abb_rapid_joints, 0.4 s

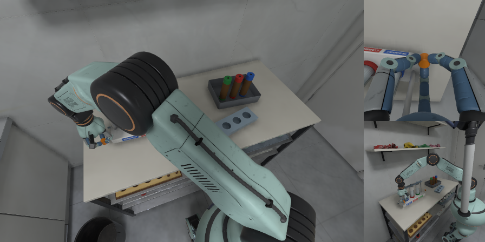R joints -40 46 75 -5 54 -21, 456 396 137, 0 0 -100, 43 90 0, 16, tips 0 -16 146, 13 8 146, -15 9 146. Torso joints 305. Base. Head -19 55. Camera 38 186 747, 54 -19 -82, -33 -95 0
MoveAbsJ [-40.5,46.4,75.4,-4.6,54.1,-21.4], vmax, fine, tool0;
g_MoveTo 16.3;
Set_thumb [0.0,-15.8,145.9];
Set_index [12.9,7.9,145.6];
Set_middle [-15.1,8.8,145.7];
Set_torso [305.1];
Set_base [0.0,0.0,0.0];
Set_head [-19.1,55.1];

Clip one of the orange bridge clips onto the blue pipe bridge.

MoveAbsJ [-37.6,44.9,60.2,-4.1,70.3,-20.9], vmax, fine, tool0;
g_MoveTo 1.8;
Set_thumb [0.0,-4.1,139.8];
Set_index [-1.7,-0.9,136.9];
Set_middle [-0.2,0.0,137.4];
